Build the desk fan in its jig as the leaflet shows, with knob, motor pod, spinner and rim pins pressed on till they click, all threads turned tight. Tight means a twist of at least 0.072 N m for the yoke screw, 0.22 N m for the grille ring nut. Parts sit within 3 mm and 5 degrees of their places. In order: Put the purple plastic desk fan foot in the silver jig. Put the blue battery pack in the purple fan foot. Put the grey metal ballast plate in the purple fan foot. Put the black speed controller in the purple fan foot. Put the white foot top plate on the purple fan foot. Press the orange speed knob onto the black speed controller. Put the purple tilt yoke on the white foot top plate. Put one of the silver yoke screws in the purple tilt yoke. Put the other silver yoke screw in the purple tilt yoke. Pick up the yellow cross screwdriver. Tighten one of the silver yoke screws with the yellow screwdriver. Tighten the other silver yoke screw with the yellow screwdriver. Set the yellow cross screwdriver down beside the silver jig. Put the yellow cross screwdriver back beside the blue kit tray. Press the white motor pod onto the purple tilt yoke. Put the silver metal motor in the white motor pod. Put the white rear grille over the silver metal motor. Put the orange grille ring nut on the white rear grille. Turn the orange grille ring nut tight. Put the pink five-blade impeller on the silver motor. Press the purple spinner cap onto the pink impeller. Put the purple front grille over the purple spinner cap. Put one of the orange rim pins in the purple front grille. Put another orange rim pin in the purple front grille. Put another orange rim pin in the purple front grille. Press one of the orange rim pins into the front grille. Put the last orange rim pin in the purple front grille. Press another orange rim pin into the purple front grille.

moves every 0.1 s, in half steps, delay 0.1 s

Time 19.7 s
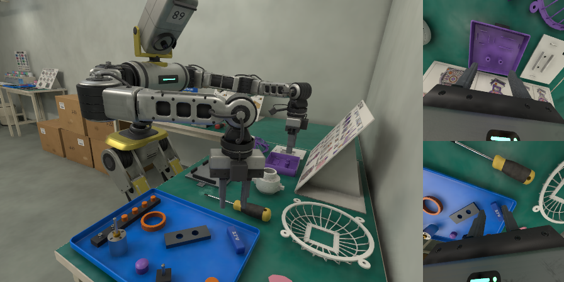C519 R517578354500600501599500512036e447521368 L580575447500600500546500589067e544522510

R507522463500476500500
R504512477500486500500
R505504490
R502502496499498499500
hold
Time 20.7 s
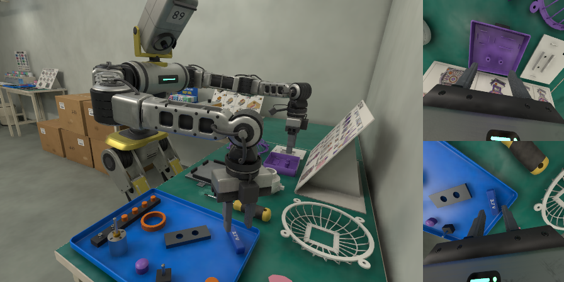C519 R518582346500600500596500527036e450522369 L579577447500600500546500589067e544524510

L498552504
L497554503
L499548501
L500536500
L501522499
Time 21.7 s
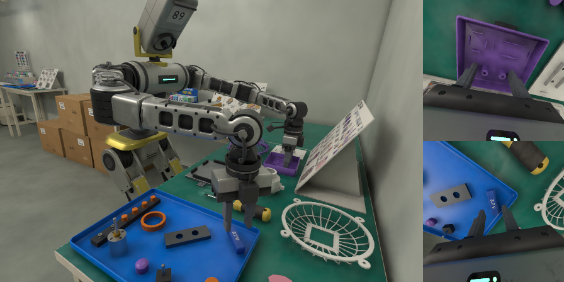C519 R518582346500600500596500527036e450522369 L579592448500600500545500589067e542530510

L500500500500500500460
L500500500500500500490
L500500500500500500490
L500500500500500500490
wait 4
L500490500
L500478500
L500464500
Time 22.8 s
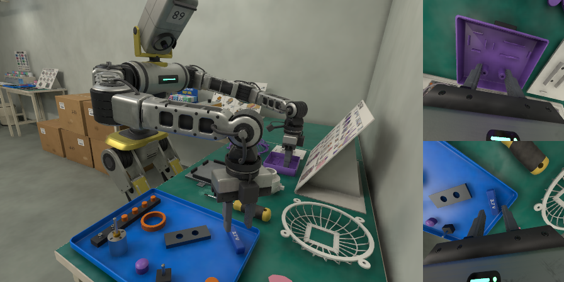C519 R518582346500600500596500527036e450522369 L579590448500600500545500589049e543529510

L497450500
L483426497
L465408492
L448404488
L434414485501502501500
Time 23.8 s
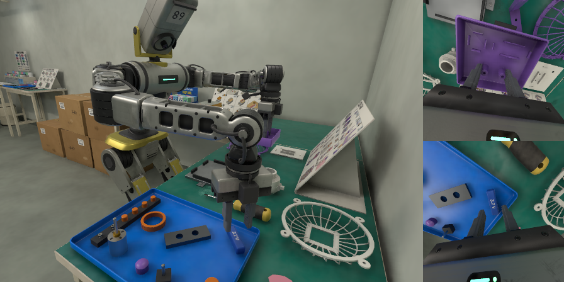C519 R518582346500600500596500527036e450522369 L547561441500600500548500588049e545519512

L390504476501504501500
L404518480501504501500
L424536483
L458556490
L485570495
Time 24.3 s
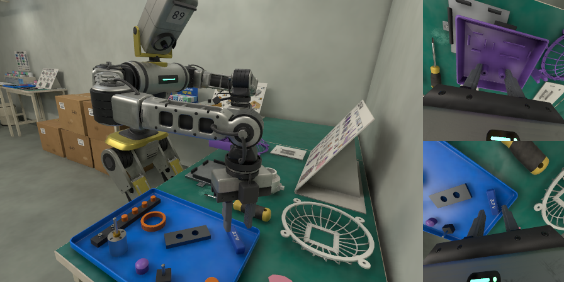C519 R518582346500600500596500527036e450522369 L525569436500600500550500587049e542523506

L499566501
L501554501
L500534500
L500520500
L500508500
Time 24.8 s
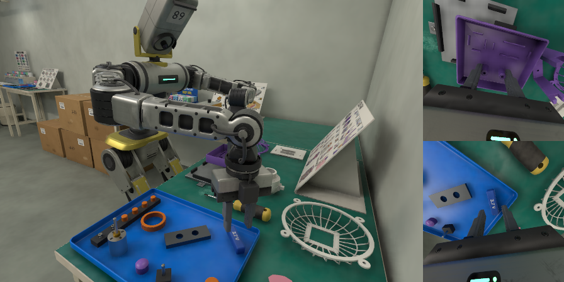C519 R518582346500600500596500527036e450522369 L524581436500600500550500587049e541530506

hold
hold
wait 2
L489500491503502500500
L475502482504502502500
R500500500 L463506475507500502500
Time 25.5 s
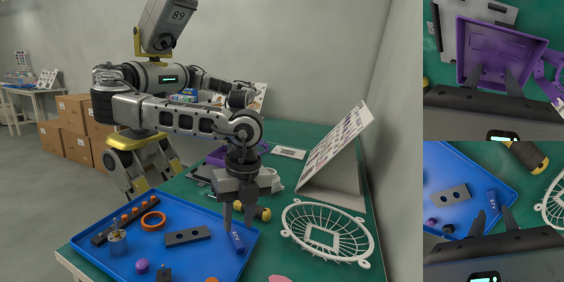C519 R518582346500600500596500527036e450522369 L523582435499600501551499586049e540530504

L457508472507500502500
L460506472507500502500e472510452
L465504475506500503500
L475504482504502502500
L485502490
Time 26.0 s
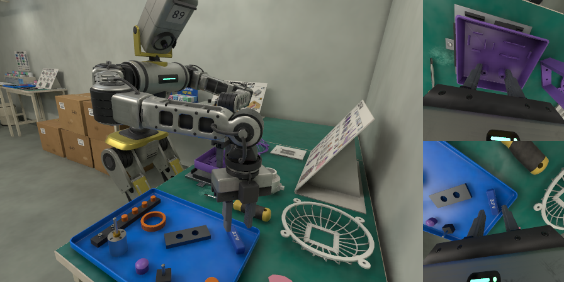C519 R518582346500600500596500527036e450522369 L513584428498600507551495586049e534531493

hold
L497498500
hold
L500500500
hold
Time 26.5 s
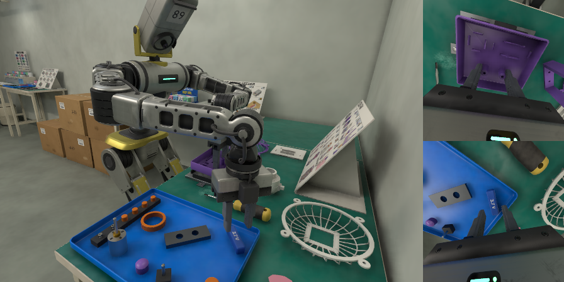C519 R518582346500600500596500527036e450522369 L512584427498600508551495586049e533531492

L500504500501498501500
L500508500
L500512500
L500510500
L500506497
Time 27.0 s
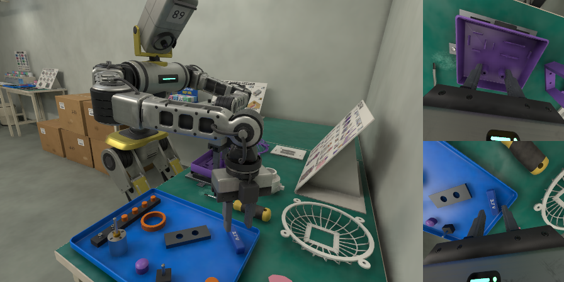C519 R518582346500600500596500527036e450522369 L512586427497600508551494586049e533532492

L500504494
L500504494499500499500
L502502496496500498500
L501504499490500498500
L501506499487500498500
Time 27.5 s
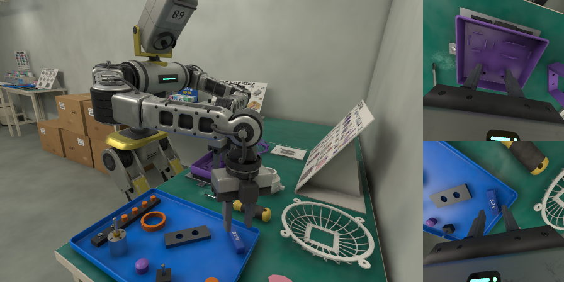C519 R518582346500600500596500527036e450522369 L512587427498600505550496586049e533533493

L501508499490500498500
L501508499494500497500
L501510501
L501510501
hold
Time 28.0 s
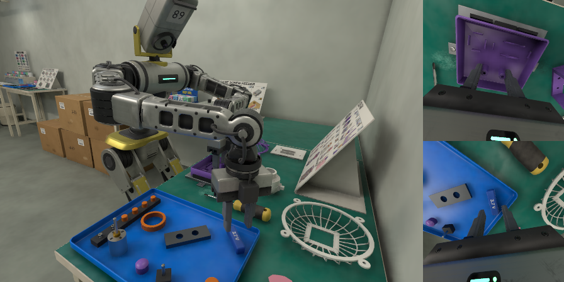C519 R518582346500600500596500527036e450522369 L512589427500600500550500587049e534535495

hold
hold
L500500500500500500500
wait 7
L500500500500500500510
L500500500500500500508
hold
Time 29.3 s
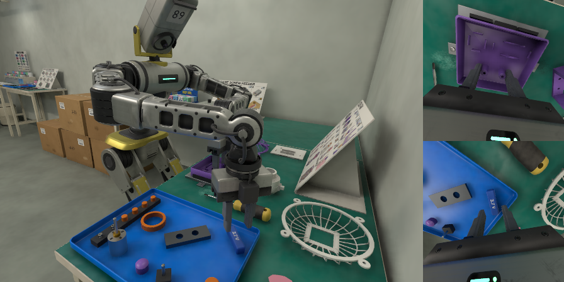C519 R518582346500600500596500527036e450522369 L512589427500600500550500587059e534535496

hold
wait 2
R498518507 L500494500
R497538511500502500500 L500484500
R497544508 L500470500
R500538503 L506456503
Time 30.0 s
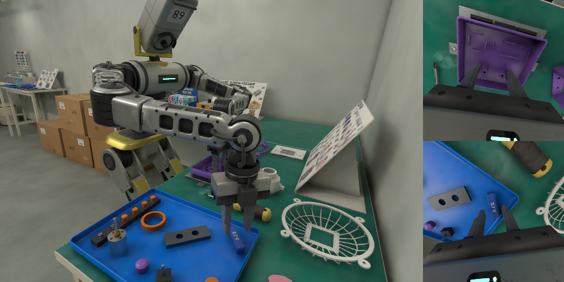C519 R518587348500600500596500527036e449525370 L512587427499600500550500587057e535533495

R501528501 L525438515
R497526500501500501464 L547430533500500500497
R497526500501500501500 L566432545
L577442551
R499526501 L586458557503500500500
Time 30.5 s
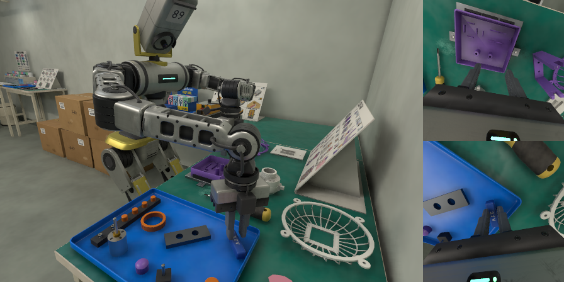C519 R518589348500600500596500526000e450525370 L522570435500600499550501587054e542524506

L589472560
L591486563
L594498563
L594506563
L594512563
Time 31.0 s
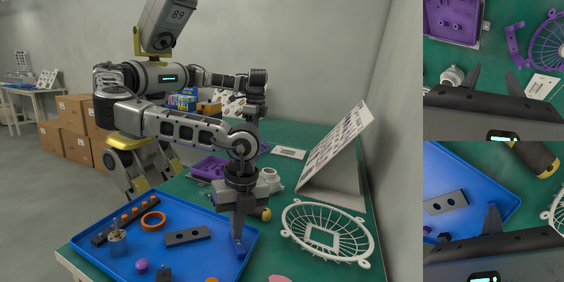C519 R518589348500600500596500526000e450525370 L546565452500600500550500587054e547522524

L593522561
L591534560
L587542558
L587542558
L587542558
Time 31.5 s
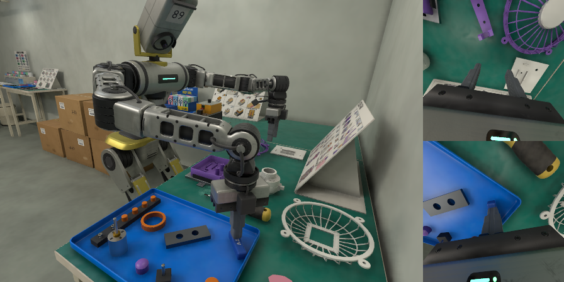C519 R518589348500600500596500526000e450525370 L570573468500600500550500587054e547524537

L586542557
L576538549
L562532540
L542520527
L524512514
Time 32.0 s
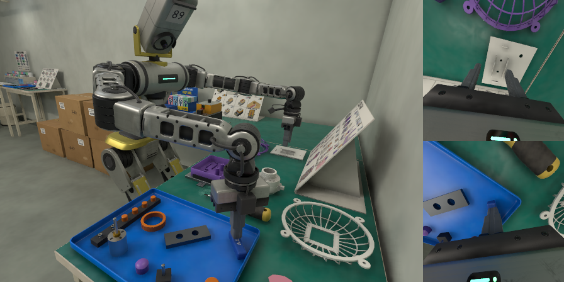C519 R518589348500600500596500526000e450525370 L590582482499600500550500587054e547526539

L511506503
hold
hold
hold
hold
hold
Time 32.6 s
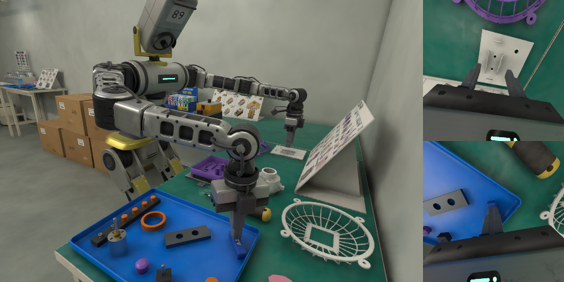C519 R518589348500600500596500526000e450525370 L592583483500600500550500587054e547526539

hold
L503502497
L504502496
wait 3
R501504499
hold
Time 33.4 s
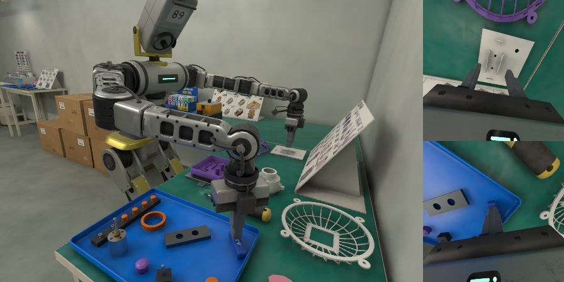C519 R518589348500600500596500526000e450525370 L592583483500600500550500587054e547526538

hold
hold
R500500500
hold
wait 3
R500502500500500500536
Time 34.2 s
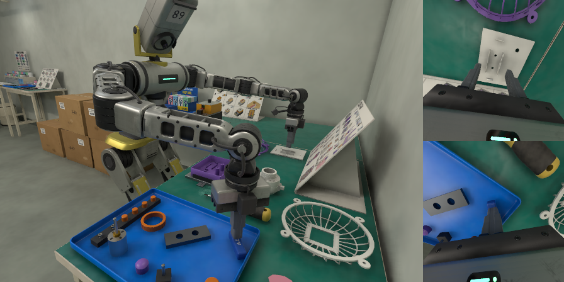C519 R518589348500600500596500526000e450525370 L592583483500600500550500587054e547526538

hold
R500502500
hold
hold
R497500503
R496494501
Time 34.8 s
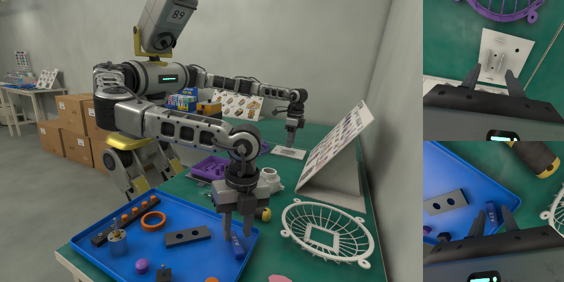C519 R518589348500600500596500526036e450525370 L592583483500600500550500587054e547526538

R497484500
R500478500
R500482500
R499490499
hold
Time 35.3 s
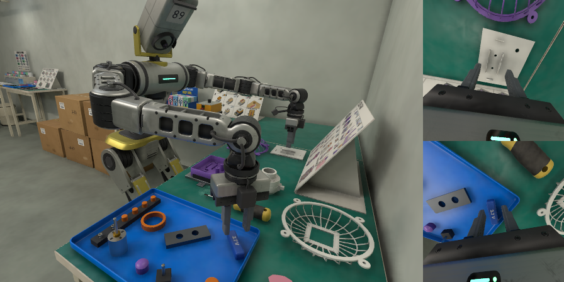C519 R517585348500600500596500526036e449524369 L592583483500600500550500587054e547526538

hold
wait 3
R499508487500506500500
R499516476500510500500
R499526482
R500532494
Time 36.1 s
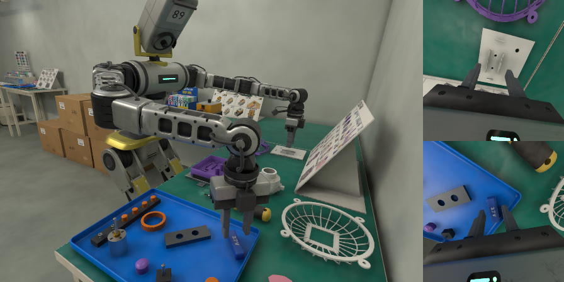C519 R517587345500600500598500522036e450525370 L592583482500600500550500587054e547526538

R500528500
R500518500
hold
R500502500
R500500500500500500464
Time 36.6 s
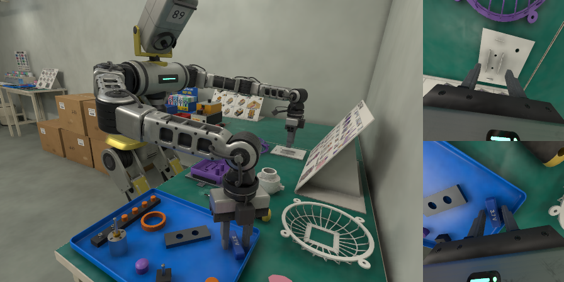C519 R517592345500600500598500522036e451527371 L592583483500600500550500587054e547526538

hold
R500500500
hold
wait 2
R500492500
R500482500
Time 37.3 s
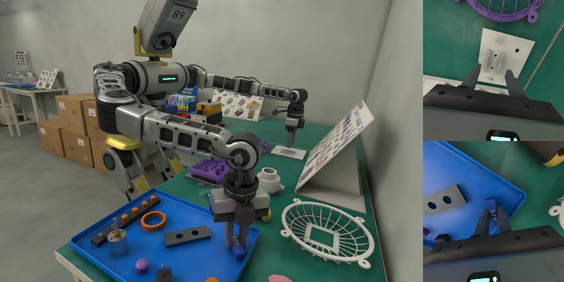C519 R517592345500600500598500522019e451527371 L592583482500600500550500587054e547526538

R500468500
R500458506500502500500
R496452531500508500500
R492454562500514500500
R487466586500520500500e465484483
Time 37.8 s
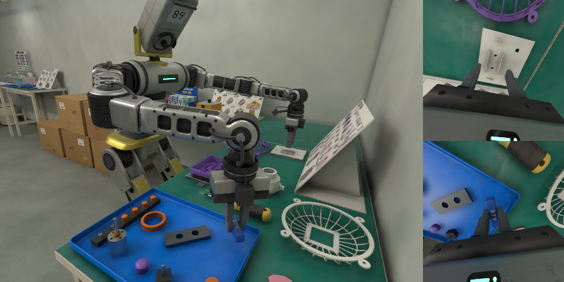C519 R517581351500600500599500517019e446523368 L592583482500600500550500587054e547526538

R485482599501524501500e472488488
R485490604501524501500
R485492607501524501500
R486490608501524501500
R486492608501524501500
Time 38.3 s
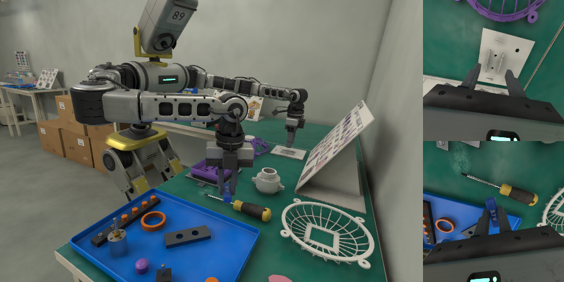C519 R513577378500600499600500495019e442522366 L592583482500600500550500587054e547526538

R485492607501524501500
R485494607503524500500
R485496607503524500500
R485498607500524500500
R486500606500526500500e545498521
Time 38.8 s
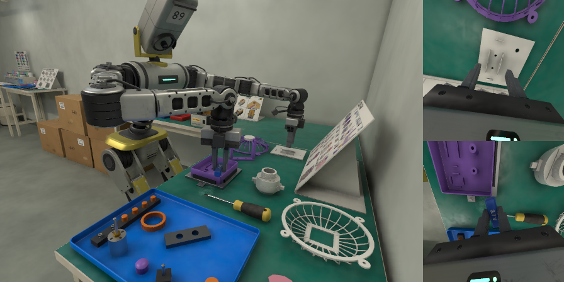C519 R509576407500600499596500473019e448523369 L592583482500600500550500587054e547526538

R486500606501526501500e549502526
R486500606501524501500e554506532
R487504603500522500500
R489518587500520500500
R489532568501516499500
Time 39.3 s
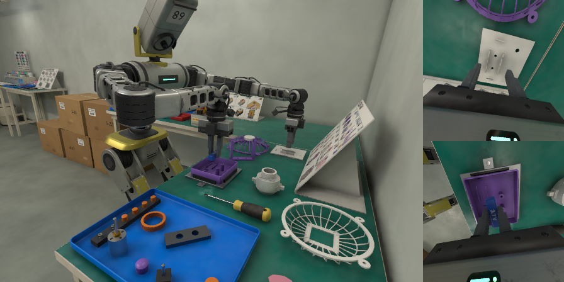C519 R506577434500600499588500453019e462525377 L592583483500600500550500587054e547526538

R493538539503510500500
R498532513
R500524500
R500516497
hold
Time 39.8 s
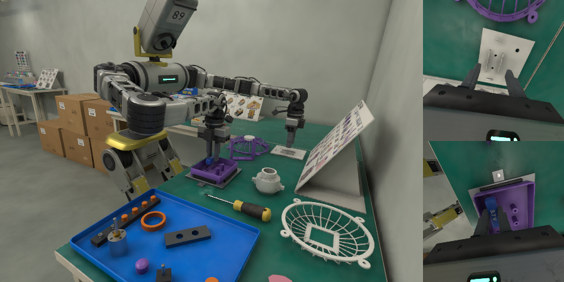C519 R505585438500600500586500449019e464530379 L592583482500600500550500587054e547526538

hold
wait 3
R499502501
R497506500
R497510500500498500500
R497512500
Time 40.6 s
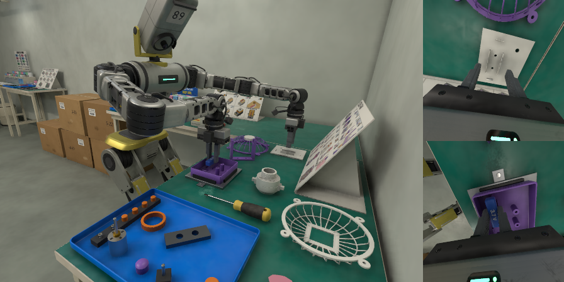C519 R505586438500600500587500450019e463531379 L592583483500600500550500587054e547526538

R497512500
R499510499
R500510500
R500512500
R500508500
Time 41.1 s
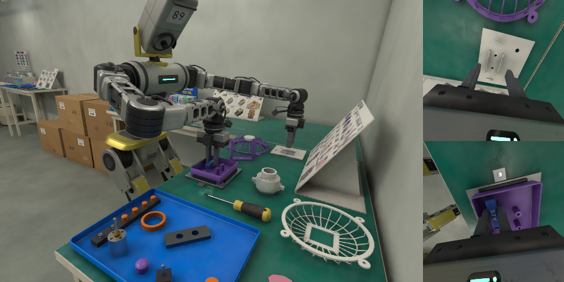C519 R505590438500600500587500450019e463532380 L592583483500600500550500587054e547526538

R500504500
hold
hold
R500500500
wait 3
R500500500500500500510
R500500500500500500509
hold
hold
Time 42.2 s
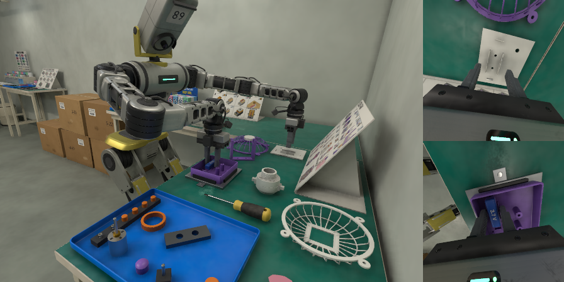C519 R505590438500600500587500450028e463532379 L592583482500600500550500587054e547526538

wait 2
R500492500
R500482500
R500468500
R500458494500500500524
R496454466500508500500
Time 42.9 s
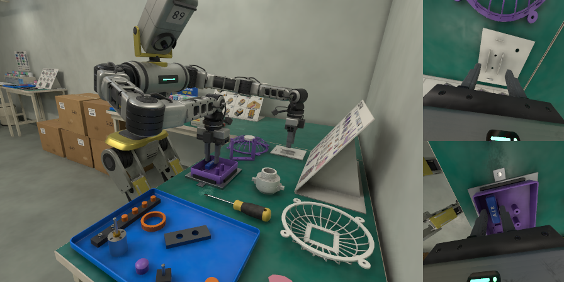C519 R505583438500600500587500450043e463529379 L592583483500600500550500587054e547526538

R490458433499516501500
R488474408500522500500 L499500499
R485492396500524500500
R483500390500526500500
R483500390499526501500
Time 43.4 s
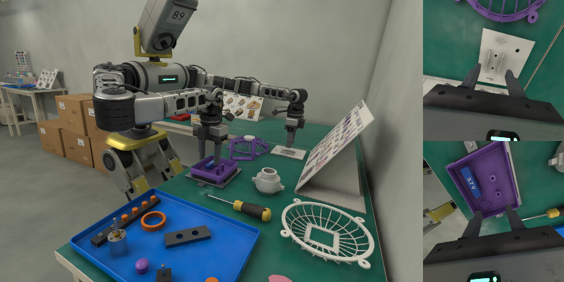C519 R501578414500600500575500434052e445525368 L592583482500600500550500587054e547526538

R484502392499526501500
R484506392500524500500e433490481
R484510392500524500500e435488484
R483512390499526499500
R484514392497526500500
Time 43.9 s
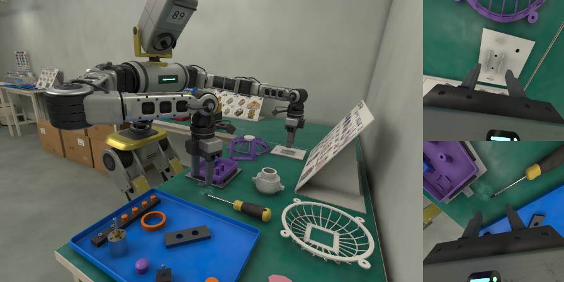C519 R496579385500600500558500419052e427523363 L592583482500600500550500587054e547527538

R484514392499526501500
R484514392500526500500
R484514395499524499500
R486512409497522500500
R490510427499518501500
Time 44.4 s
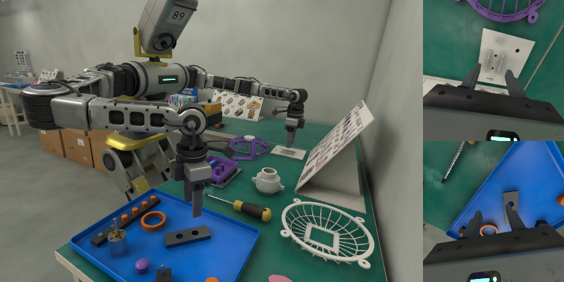C519 R492583358500600500538500408052e420524362 L592583482500600500550500587054e547526538

R493506452500512500500
R495504472499506499500
R499500487
R499500496
R500500500
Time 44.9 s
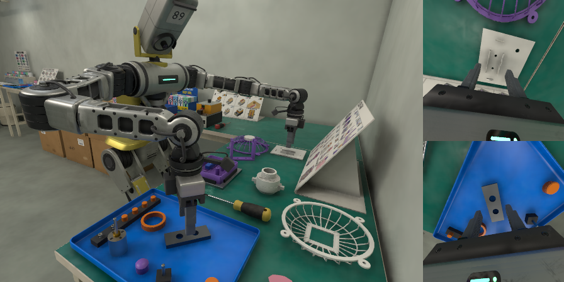C519 R490584350500600500533499406052e419524362 L592583482500600500550500587054e547526538

hold
hold
R501520499e506500500
R504538496501500501500e510506502
R503540497e510510502
R501534501
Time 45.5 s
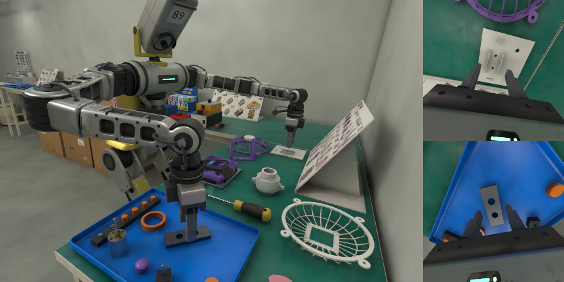C519 R491590350499600500533500406052e421525363 L592583482500600500550500587054e547526538

R501522501
R500514500
R500508500
hold
R500500500
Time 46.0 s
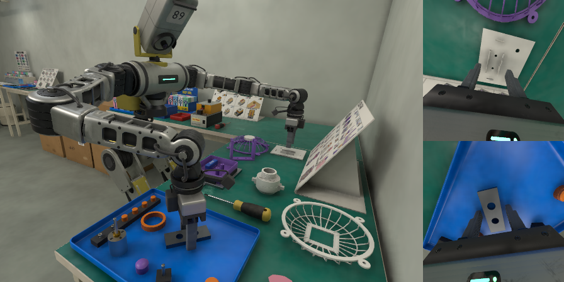C519 R491594350500600500533500406052e421526363 L592583482500600500550500587054e547526538

R500500500500500500460
R500500500500500500460
R500500500500500500460
R500500500500500500490
R500500500500500500490
R500500500500500500490
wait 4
R500492500
R500482500
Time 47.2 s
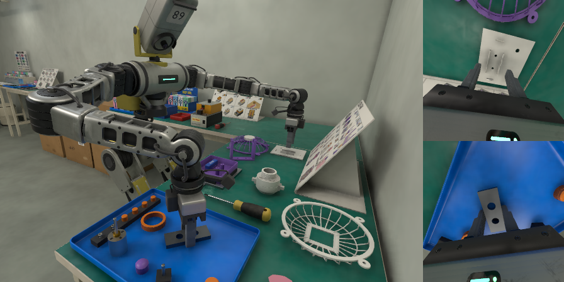C519 R491593350499600500533500406035e421526363 L592583482500600500550500587054e547526538

R501466499
R503456503500498500500
R508448529500492500500
R515450560500484500500
R523464583500478500500
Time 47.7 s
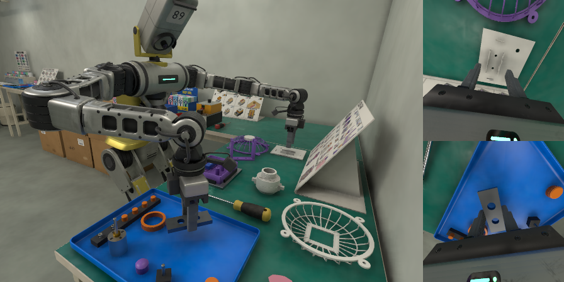C519 R493582356500600500538500408035e421523362 L592583482500600500550500587054e547526538

R525478594500476500500
R526486599500474500500e532496503
R528488600501474499500e539496504
R526488599503474500500e548500507
R525488600501474501500e549502509
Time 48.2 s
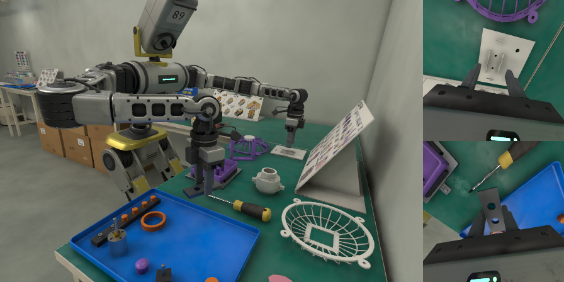C519 R500578382500600500559500419035e430523363 L592583482500600500550500587054e547526538

R525490600500472500500e556504513
R526494601500472500500e563504518
R526496601500474500500e567504522
R526496599500474500500e570504528
R526498599501474499500e568506532
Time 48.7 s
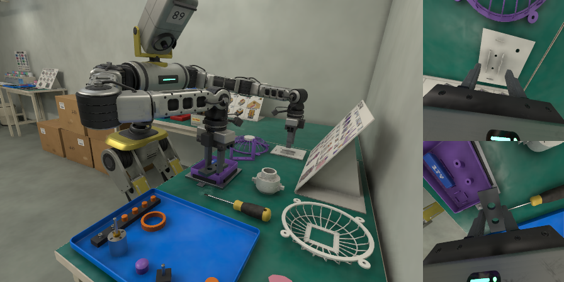C519 R507577409500600499577500436035e448524369 L592583482500600500550500587054e547526538

R525500597501474499500e571504538
R520508577500480500500
R514516553500486500500
R508518529
R502516511
